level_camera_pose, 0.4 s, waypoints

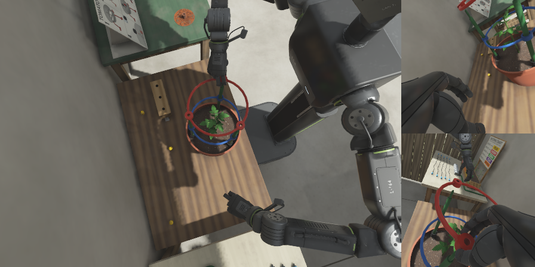R 82 757 395, 21 97 -8, -22 -3 -97, 22, tips 13 23 104, 21 56 105, 5 58 105, -9 36 47, -18 35 43. L 125 846 -44, -1 100 0, 83 1 -55, 44, tips 13 -11 105, 20 -67 106, 5 -68 105, -8 -34 55, -18 -33 50. Base. Camera 1267, -1 97 24, 100 1 0
R520689349521597492478497403022t500500500i500500500m500500500r500500500l500500500 L531711239499600500583501445044t500500500i500500500m500500500r500500500l500500500 B500500500

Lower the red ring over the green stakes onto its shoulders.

R521698350516598489478493403007t501517495i498491497m501490497r500499500 Ll501500499
